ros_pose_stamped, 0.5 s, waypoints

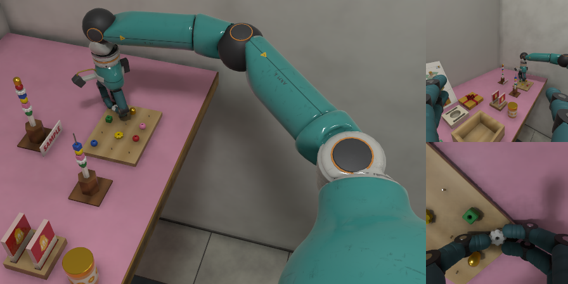R 639 -436 813, -1 1 -100, 73 -68 -2, 12, tips 0 -16 129, 12 14 130, -12 12 130. L 399 274 1151, 61 -79 -7, -80 -60 -6, 126, tips 0 75 145, 12 -74 147, -12 -74 147. Base. Camera 162 346 1654, 20 -65 -73, -96 -29 0
right_pose: {position: {x: 0.6387, y: -0.4362, z: 0.8131}, orientation: {x: -0.917, y: -0.398, z: 0.004, w: 0.007}}
right_gripper: {position: 0.0122}
right_thumb: {thumb_x: 0.0000, thumb_y: -0.0159, thumb_z: 0.1291}
right_index: {index_x: 0.0115, index_y: 0.0144, index_z: 0.1304}
right_middle: {middle_x: -0.0115, middle_y: 0.0124, middle_z: 0.1301}
left_pose: {position: {x: 0.3990, y: 0.2738, z: 1.1513}, orientation: {x: 0.645, y: -0.345, z: 0.621, w: 0.283}}
left_gripper: {position: 0.1261}
left_thumb: {thumb_x: 0.0000, thumb_y: 0.0752, thumb_z: 0.1454}
left_index: {index_x: 0.0115, index_y: -0.0741, index_z: 0.1465}
left_middle: {middle_x: -0.0115, middle_y: -0.0741, middle_z: 0.1465}
base: {forward: 0.0000, left: 0.0000, turn_left: 0.000}

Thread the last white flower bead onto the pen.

right_pose: {position: {x: 0.6383, y: -0.4346, z: 0.8381}, orientation: {x: -0.917, y: -0.398, z: 0.003, w: 0.007}}
right_gripper: {position: 0.0000}
right_thumb: {thumb_x: 0.0000, thumb_y: -0.0143, thumb_z: 0.1282}
right_index: {index_x: 0.0115, index_y: 0.0114, index_z: 0.1294}
right_middle: {middle_x: -0.0115, middle_y: 0.0119, middle_z: 0.1298}
base: {forward: -0.0005, left: -0.0003, turn_left: 0.000}
